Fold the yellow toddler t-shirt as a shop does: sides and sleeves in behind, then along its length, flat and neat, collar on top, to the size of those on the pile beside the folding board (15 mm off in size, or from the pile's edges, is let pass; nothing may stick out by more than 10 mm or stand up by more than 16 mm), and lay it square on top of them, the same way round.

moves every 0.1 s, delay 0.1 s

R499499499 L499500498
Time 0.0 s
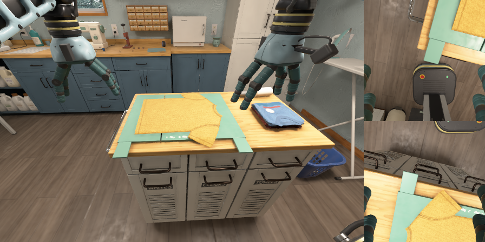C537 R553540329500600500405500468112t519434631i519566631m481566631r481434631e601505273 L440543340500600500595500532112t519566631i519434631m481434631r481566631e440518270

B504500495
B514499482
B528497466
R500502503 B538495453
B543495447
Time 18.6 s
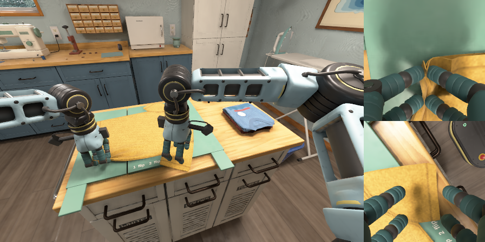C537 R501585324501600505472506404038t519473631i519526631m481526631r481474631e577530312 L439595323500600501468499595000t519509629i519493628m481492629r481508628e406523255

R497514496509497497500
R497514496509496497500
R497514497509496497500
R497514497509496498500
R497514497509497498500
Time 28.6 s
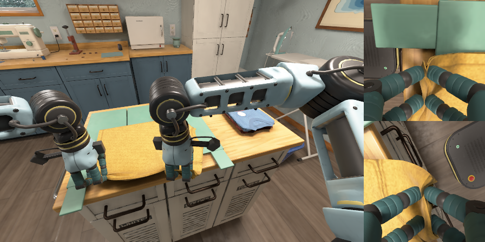C537 R505583308512599505488506401000t519491629i519507629m481510630r481494628e575528312 L445591305500600500468500595000t519509629i519493628m481492629r481508628e401518245

R496485513499492494500 L499497503
R495485515499491495500 L499497503
R495486517499490495500 L499497504
R495488518500489496500 L499498504
R494489519500489496500 L499498504
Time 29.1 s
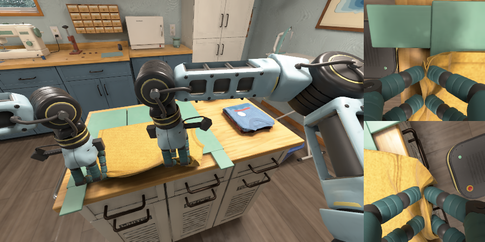C537 R503578314519598505500505400000t519491629i519507629m481510630r481494628e569526312 L444590307500600500468500595000t519509629i519493628m481492629r481508628e402518246

R494490520500488497500e487496500 L499498505
R494492520500488497500e488492497 L499498505
R494493521500488498500e488489496 L499498505500501500500
R494494522500487498500e489492497 L499499505
R493495523500487499500 L499499505
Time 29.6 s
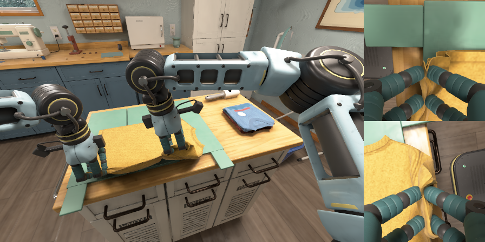C537 R500574322522597508516504401000t519491629i519507629m481510630r481494628e565524311 L444590309500600499469500595000t519509629i519493628m481492629r481508628e402519247

R493497523500486499500 L499499506
R494499523500486500500 L499499506
R494500523500486500500 L499499506
R494501523499487501500 L498500505501501500500
R494503523499487501500 L499500505
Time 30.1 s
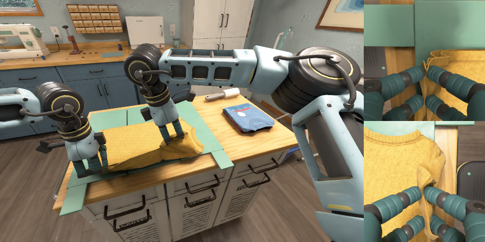C537 R497574331522597511535503406000t519491629i519507629m481510630r481494628e561524311 L443590312500600499469501595000t519509629i519493628m481492629r481508628e403519248

R494504522499487501500 L499500505
R494506522499487502500 L499501505
R494507521499487502500 L499501505
R495509521499488503500 L499501505
R495510519498489503500 L499501505
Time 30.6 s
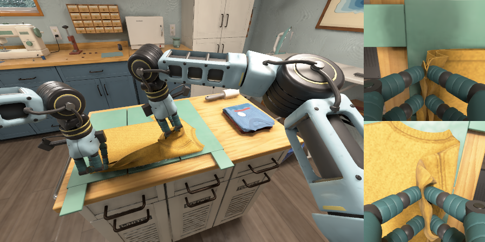C537 R494576341518598512551501414000t519491629i519507629m481509630r481494628e558527313 L442590314500600500470500595000t519509629i519493628m481492629r481508628e403520250

R496510518498490503500 L499501504500501500500
R497507512499493502500
hold
R499501501500498501500 L500500500500500500500
R500500500
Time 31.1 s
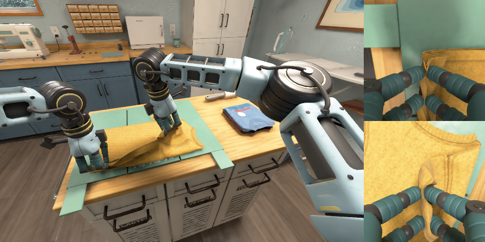C537 R492579346514598511559501420000t519491629i519507629m481509630r481494628e557530314 L442591315500600500471500596000t519509629i519493628m481492629r481508628e404520251

hold
hold
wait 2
L501499498
R501500497 L501499497 B501500500
R502500496 L501499496 B503500500
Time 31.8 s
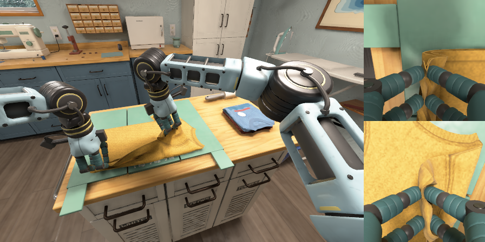C537 R492579346513598511560501420000t519491629i519507629m481509630r481494628e557530314 L442591316500600500471500596000t519509629i519493628m481492629r481508628e404521251

R502500494 L502500494 B505500500
R503500492 L503500492 B507500500
R503499489 L504500490 B508500500
R504499487 L504499487 B510500500
R505499484 L505499485 B511500500
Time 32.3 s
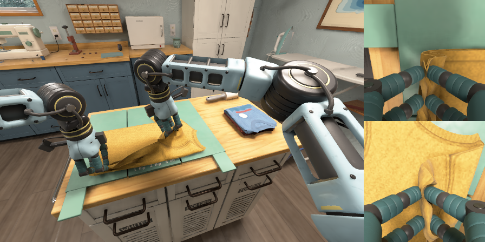C537 R493579344513598511560501420000t519491629i519507629m481509630r481494628e559530314 L443591313500600500471500596000t519509629i519493628m481492629r481508628e403520249

R506499483 L505499483 B513500500
R506499482 L506500482 B514500500
R506499481 L506499481 B515500500
R506500480 L507499480 B515500500
R507500479 L507499479 B515500500
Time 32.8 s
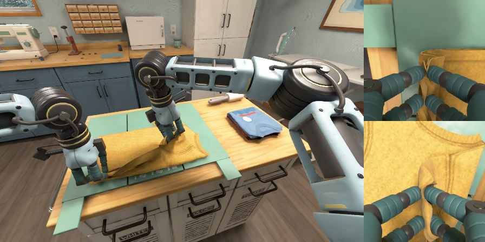C537 R495579337513598512560502420000t519491629i519507629m481509630r481494628e563529313 L445591306500600500471500596000t519509629i519493628m481492629r481508628e402519245

R507500478 L507500478 B516500500
R508499478 L507499478 B516500500
R507499479 L507500479e498496491 B515500499
R507499479e508495497 L507500480e499495491 B515500499
R507499480 L507499480 B514500500
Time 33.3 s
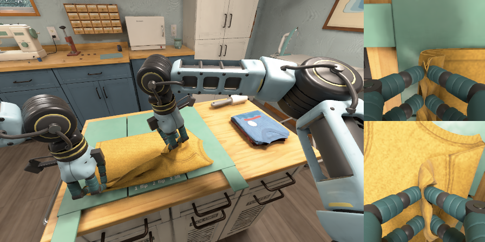C537 R498579329513598512560502420000t519491629i519507629m481509630r481494628e567528312 L448591298500600500471500596000t519509629i519493628m481492629r481508628e400518241

R506500482 L506499481 B513500500
R506500483 L505499483 B511500500
R505499484 L505500485 B510500500
R505499487 L504500487 B509500500
R504499489 L504500489 B507500500
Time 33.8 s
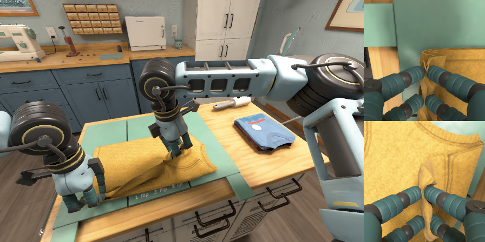C537 R500579322513598512560502420000t519491629i519507629m481509630r481494628e570527312 L450591292500600500471500596000t519509629i519493628m481492629r481508628e399517238

R503500492 L503499491 B505500500
R502500493 B503500500
hold
hold
hold
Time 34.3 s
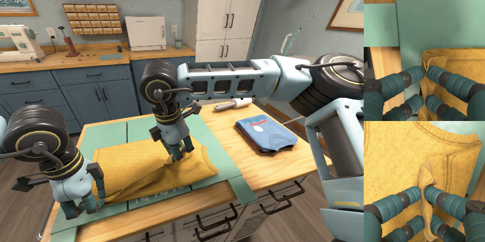C537 R501579320513598512560501420000t519491629i519507629m481509630r481494628e570526312 L451590289500600500471500596000t519509629i519493628m481492629r481508628e398516237

hold
hold
R502497492497504501500 L501499498498500499500
R505494485493508502500 L501498496495500499500
R506492480490511503500 L501498495494499498500
R507492479489512503500t500512494 L501498495493499498500
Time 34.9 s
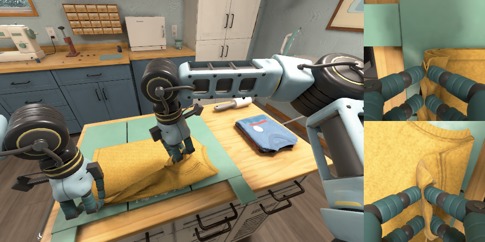C537 R502578317512599507556499417000t519491629i519507629m481509630r481494628e571527312 L451590289501600497470503595000t519509629i519493628m481492629r481508628e398517238

R507494478489513503500 L501498495493499498500
R507495478489513503500 L501498495493500498500
R507496477488513503500 L501499494492500498500
R508497477488513502500 L502499495492500498500
R508499477489512501500 L501500495492499498500
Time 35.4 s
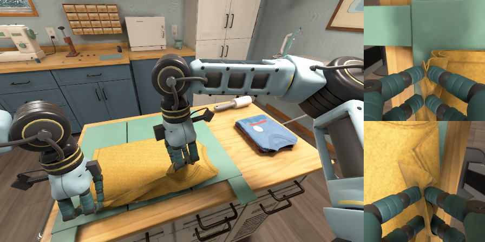C537 R505576308508599490541487410000t519491629i519507629m481510630r481494628e576528312 L451590287504599487470514594000t519509629i519493628m481492629r481508628e398518239

R507500477491512500500 L502500495493499498500
R507502476492511499500 L502500494493499498500
R507504476492511499500 L502500494493499498500
R508505476492511498500 L502500494492499498500
R508506477492511498500 L502501495492499498500m500518491
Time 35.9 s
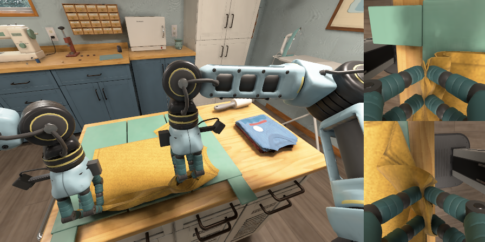C537 R508577299506597477526476406000t519491629i519507629m481510630r481494628e580529311 L452590285508597477469524592000t519509629i519493628m481492629r481508628e398519241

R507507479492511498500 L501501495492499498500
R507508479492511498500 L501501495493499498500
R506508481491510499500r500517491 L501501495493500497500i500517491
R506508482491509499500 L502501495493500497500
R506509483492508500500 L502501495492500497500
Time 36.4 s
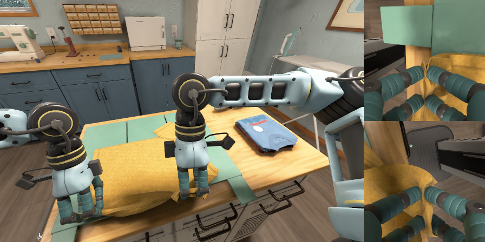C537 R510580291504594466511465407000t519491629i519507629m481510630r481494628e584532311 L452590283511594467470535589000t519509629i519493628m481492629r481508628e398521244

R506510484492508500500e511506497 L502501496492500498500
R506511484492508500500 L501502496492500498500
R505512485492508500500 L501502496493500498500
R505513486492508500500 L501502496493500498500
R504512488492507500500 L501501496493500498500
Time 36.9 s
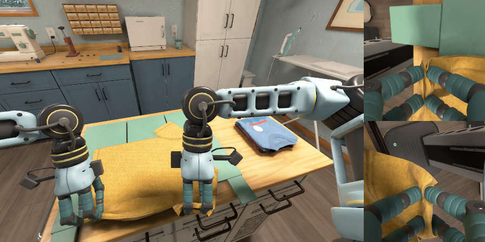C537 R512584285500589455501455411000t519491629i519507629m481510630r481494628e588535310 L453591281514589458471545585000t519509629i519493628m481492629r481508628e399523246

R503509492494505500500 L501501497495500498500
hold
hold
R500500498500501500500
hold
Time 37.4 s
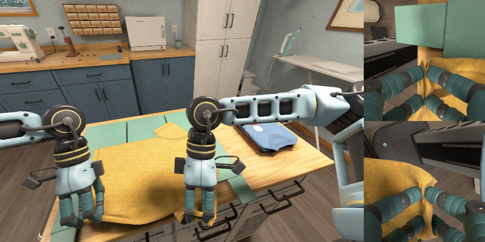C537 R513587282497586450496450414000t519491629i519507629m481510630r481494628e591537309 L453591280516587453472550582000t519509629i519493628m481492629r481508628e399524248

hold
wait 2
R499500503499497500500 L500500500498500500500
R498500507499495500500 L499500501496500499500
R496500511498493500500 L499500502495500498500
R496500513498493500500 L499500503495500498500
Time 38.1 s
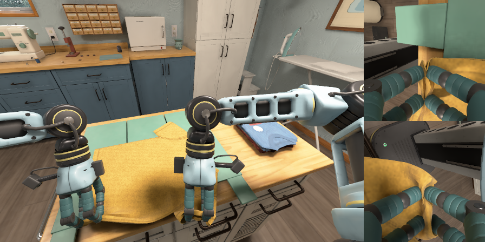C537 R513587283498586449497449414000t519491629i519507629m481510630r481494628e590538310 L453591281517586451472552581000t519509629i519493628m481492629r481508628e399524249

R495500513498492500500 L499499502494500498500
R495500513498492500500 L499499502494500498500
R495500513498492500500 L499499503494500498500
R495500514498492500500 L499500503494500498500e506502509
R495500515498492500500 L500500503494500498500
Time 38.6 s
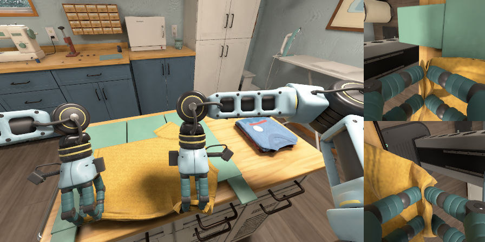C537 R511587289504585447506447416000t519491629i519507629m481510630r481494628e585538312 L453591282519581445474559577000t519509629i519493628m481492629r481508628e400526251

R495500516498491500500 L499499503494501499500
R495499517498490499500 L499499503495501499500
R494499517498489499500 L499498503495501498500
R494499517498489499500 L499499503494501498500
R494499518498489500500 L499499503494501498500
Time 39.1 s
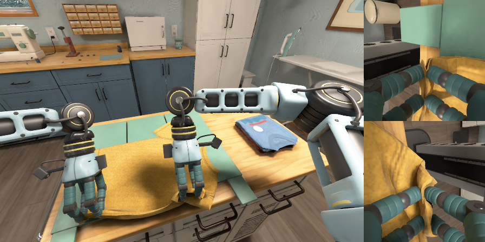C537 R509587295512583445517444419000t519491629i519507629m481510630r481494628e578539315 L452591283520576438476565572000t519509629i519493628m481492629r481508628e402528255

R494499518498489500500 L499499503494501498500
R494499518498489500500 L499499503494500498500
R494500518499489499500 L499499503495500498500
R494500518499489499500 L499500503495500499500
R494500518499489499500 L500500503495501499500
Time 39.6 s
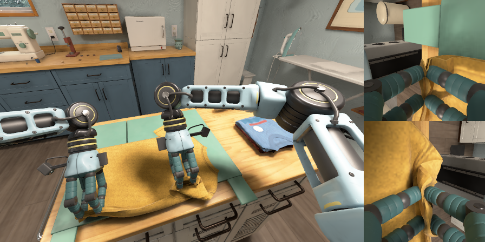C537 R507587303521581445528441424000t519491629i519507629m481510630r481494628e570540317 L452590285522570432479572566000t519509629i519493628m481492629r481508628e404530258

R494501518499489500500e476495501 L500500503495501499500
R494501518499489500500e476490499 L499500504496501499500
R494501518499489500500e474488498 L499501503496501499500
R494501518499489499500e473488497 L499501503496501498500
R494502517499489499500e474490496 L500501503496501499500
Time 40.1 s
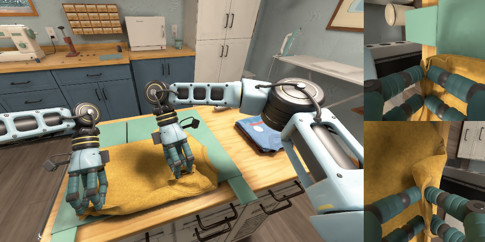C537 R504587310529579447539439431000t519491629i519507629m481510630r481494628e561538317 L451590286522565427480576562000t519509629i519493628m481492629r481508628e406532261

R496501513e480493497 L500501503497500499500
hold
hold
hold
hold
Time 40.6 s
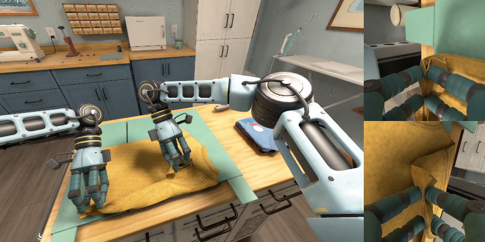C537 R502588315535578449545438436000t519491629i519507629m481510630r481494628e554536316 L451591287523562425482579559000t519509629i519493628m481492629r481508628e407534263

hold
hold
hold
R501500499
hold
R501500500
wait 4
R500500501501498500500 L500499500
R499501503501497501500e494498499 L500500501499500500500
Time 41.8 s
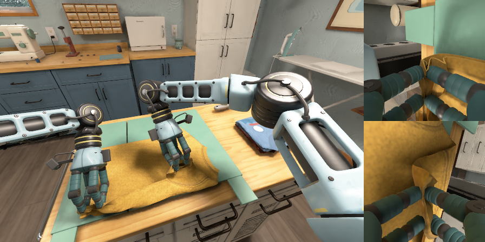C537 R503588316535579449545438435000t519491629i519507629m481510630r481494628e554536316 L451591287523562425482579559000t519509629i519493628m481492629r481508628e407534263

R499502505501496501500e491495498 L500500502
R499502506501496501500e490495498 L499501502498500499500
R499503506501496501500e491497498 L499500503
R498502507501496501500 L499501502
R498502506501496501500 L499500503499500500500
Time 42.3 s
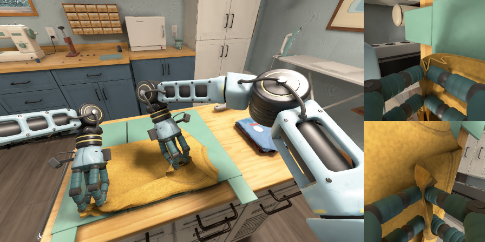C537 R502589318537579452549439437000t519491629i519507629m481510630r481494628e552534315 L451591289524560424483580557000t519509629i519493628m481492629r481508628e408535264

R498502506501496501500 L500500503498500500500
R499503506501496501500 L500500503
R499503506501495501500 L500501502
R499502507501495500500 L499501502499500500500
R498502506501496500500 L499501502
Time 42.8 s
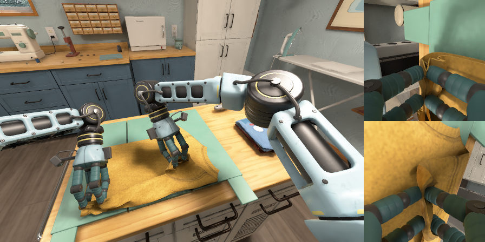C537 R501590321539580455553441440000t519491629i519507629m481510630r481494628e549534315 L451591290524558422483581556000t519509629i519493628m481492629r481508628e409536265

R499501504501497500500 L499500501499500499500
hold
hold
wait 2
L500500501
L500501502
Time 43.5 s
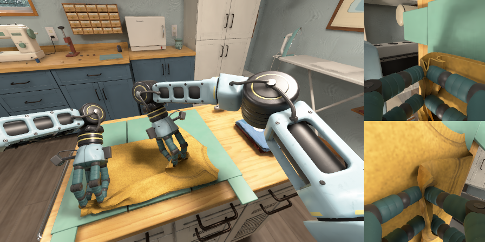C537 R500590323540581457555441441000t519491629i519507629m481510630r481494628e547535315 L450591291524557422483582555000t519509629i519493628m481492629r481508628e409537266

L500501503t500493497i500512495m500512494r500488495
L500500502t500502500i500499500m500500499r500501500
L500499502t500508502i500491502m500491502r500508502
L500498501t500511502i500487503m500488502r500512503
L500497501t500510502i500487503m500487503r500512503
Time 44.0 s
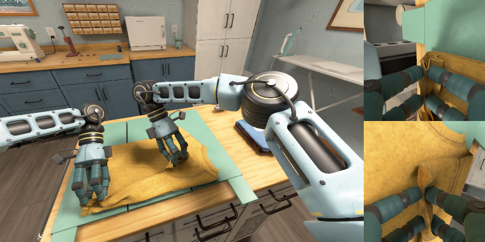C537 R500590323540581457555441441000t519491629i519507629m481510630r481494628e548535314 L450592292524557422483582555004t519511629i519491629m481491629r481510629e410538266

L500497501t500507501i500491501m500491501r500509501
L499497502t500504500i500495500
L499497503t500504500i500496500m500496500r500504500
L499497504502500501500
L499497505504500502500
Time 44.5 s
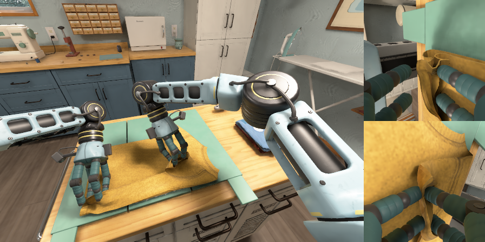C537 R500590323540581457555441441000t519491629i519507629m481510630r481494628e548535315 L449591293524557422483582555028t519522631i519478631m481478631r481522631e411538267

L498497506505501502500
L498497506505500502500
L498497507506500501500
L498496508507500502500
L497496509507500502500
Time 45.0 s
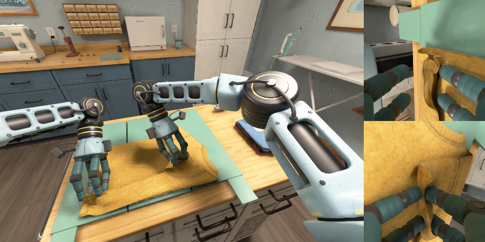C537 R500590323540581457555441441000t519491629i519507629m481510630r481494628e548535315 L449590296523562425482578560031t519524631i519476631m481476631r481524631e411536267

L497495510508500502500
L497495510508500502500
L497496510508500502500
L497497509507500502500
L498497507506500502500
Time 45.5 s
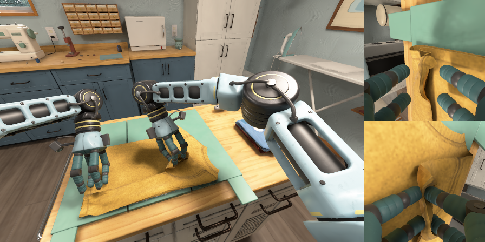C537 R500590323540581457555441441000t519491629i519507629m481510630r481494628e548535315 L447589300521570432480571567031t519524631i519476631m481476631r481524631e412534266

hold
L500498502
hold
hold
hold
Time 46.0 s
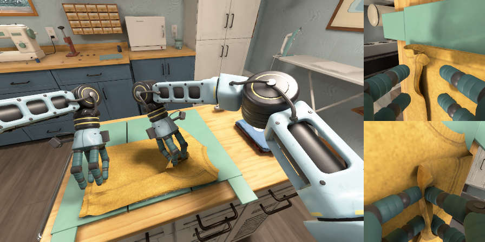C537 R500590323540581457555441441000t519491629i519507629m481510630r481494628e548535315 L446588302520574436478567571031t519524631i519476631m481476631r481524631e412533266

R501503499
R501505499m500479489
R501506499t500508497i500488494m500485493r500511495
R500505499t500498500i500501499m500498498r500498500
Rt500492502i500509502m500507501r500490503
R499500500t500490502i500512502m500509501r500487503
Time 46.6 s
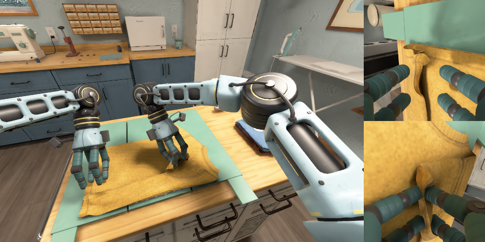C537 R501592323540581457555441441000t519491629i519507629m481510630r481494628e547536315 L446588302520574436478567571031t519524631i519476631m481476631r481524631e412533266

R498499501501500501500t499489501i500513502m500512501r500486502
R498499502502500502500t500494501m500508501r500491501
R498498503t500496500i500506500m500506500r500494500
R497498504502500502500t500496500i500504500m500504500r500496500
R496498504502500502500t500497500i500503500
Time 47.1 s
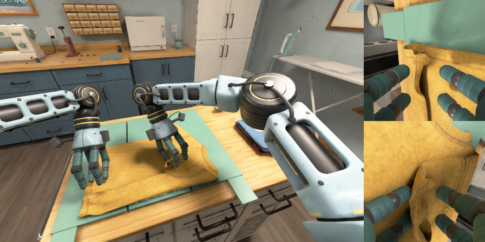C537 R500592323539582458556442440026t519479631i519521631m481521631r481479631e547536315 L446588302520574436478567571031t519524631i519476631m481476631r481524631e412533266

R495498505503500502500
R495498505503500502500
R495497505503500503500
R495497506503500503500
R494496506503500503500
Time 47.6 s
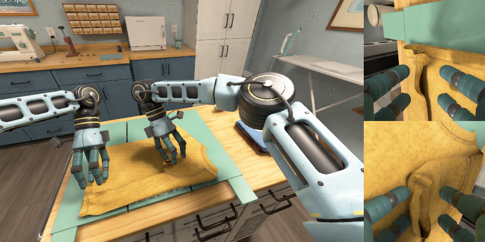C537 R498592326537584461557446438031t519476631i519524631m481524631r481476631e546535314 L446588302520574436478567571031t519524631i519476631m481476631r481524631e412533266

R493496507504500503500
R492495508504500504500
R491495509505500504500
R491495510505500504500
R491496510505500504500
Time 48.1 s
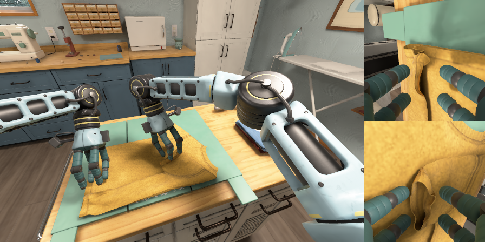C537 R494590329533588465560452436031t519476631i519524631m481524631r481476631e545535314 L446588302520574436478567571031t519524631i519476631m481476631r481524631e412533266

R492496509505500504500
R492496508504500504500
R493496508504500504500
R494496507504500504500
R495497506
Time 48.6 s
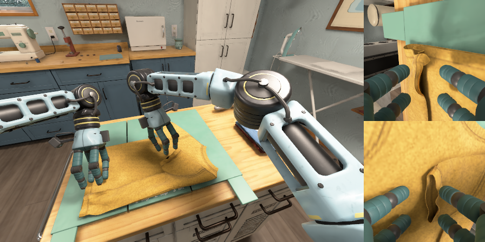C537 R491589333528591470562459433031t519476631i519524631m481524631r481476631e543534313 L446588302520574436478567571031t519524631i519476631m481476631r481524631e412533266

R497497503502500502500
hold
hold
hold
hold
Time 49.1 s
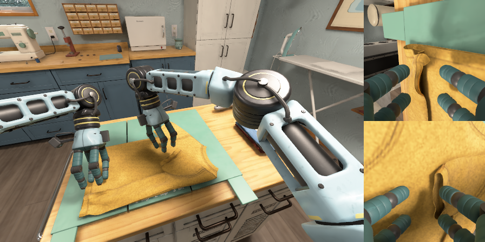C537 R489588335525593472563462432031t519476631i519524631m481524631r481476631e542534313 L446588302520574436478567571031t519524631i519476631m481476631r481524631e412533266

R505500500500501500500 L504500501500501500500 B500501503
R511500501500502500500 L509500503500502500500 B500504507
R519500502500503500500 L515500506500503500500 B500506512
R525499503500504500500 L520499508500504500500 B501508515
R530499504500504500500 L525499510501504500500 B501509518
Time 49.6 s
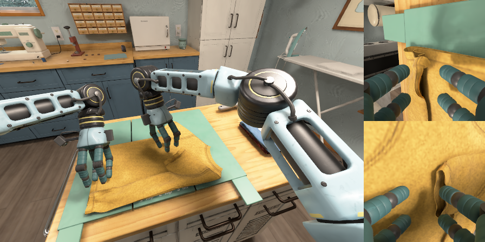C537 R492588336525593472562462431031t519476631i519524631m481524631r481476631e546533313 L449588304518574435480567571031t519524631i519476631m481476631r481524631e415533268

R533499504500505500500 L529500511501504500500 B501510519
R533500503500505500500 L529500510501504500500 B500509518
R531499502500504499500 L527499509500504500500e529506514 B500508516
R526499501500503499500 L523499507500504500500e526504511 B500507513
R519499501500502500500 L516500505 B500504508
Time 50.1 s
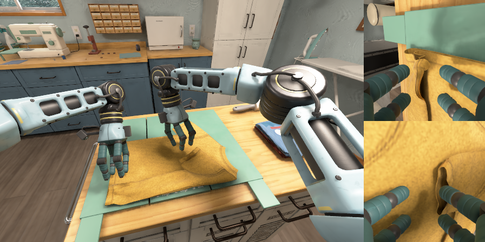C537 R505588338523593471557463427031t519476631i519524631m481524631r481476631e558532315 L460588309514574435484567573031t519524631i519476631m481476631r481524631e424535274

R511500500500502500500 L509500502
hold
hold
hold
hold
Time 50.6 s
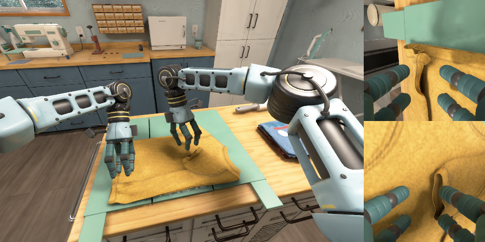C537 R508588338522593470556463426031t519476631i519524631m481524631r481476631e561532315 L462588310513574434485567573031t519524631i519476631m481476631r481524631e428536275

R500499504501500501500 L498500503503500500500
R500500509502499502500 L498499508505500501500
R501500514503499502500 L497499514508500502500
R500500518504499503500 L496499517510500502500
R501500521505499503500 L495500521512500502500
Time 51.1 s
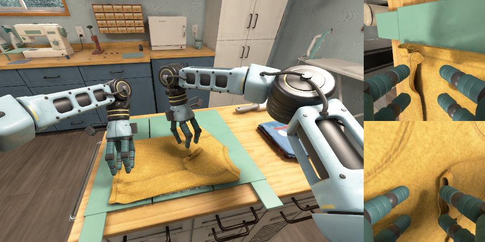C537 R508588341521594472557465426031t519476631i519524631m481524631r481476631e561532315 L462588313512578439485563576031t519524631i519476631m481476631r481524631e429536275

R500500524506498504500 L494500523514500502500
R501500526506498504500 L494500525515500503500
R501500528507498505500 L494500527516500503500
R501500529507498505500 L493499528517500503500
R501500530507498505500 L493499529517500503500
